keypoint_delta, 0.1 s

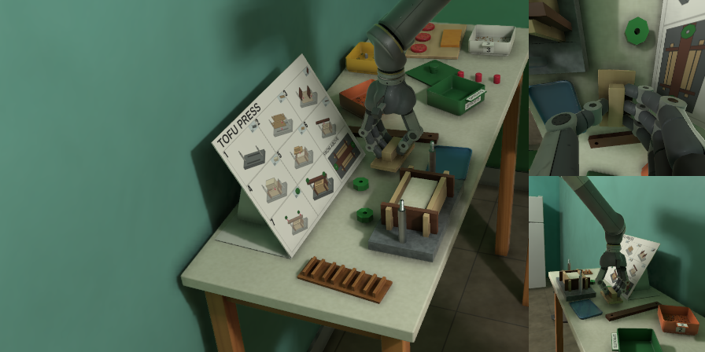R 188 960 1514, -2 100 1, -86 -2 52, 20, tips 0 -24 175, 30 19 178, 0 19 178, -30 20 177. Base. Camera 1015, -7 55 83, 99 12 0

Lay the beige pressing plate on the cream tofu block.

R500458495487500508512501492t500517493i500491497m500491497r500491497 B500500500
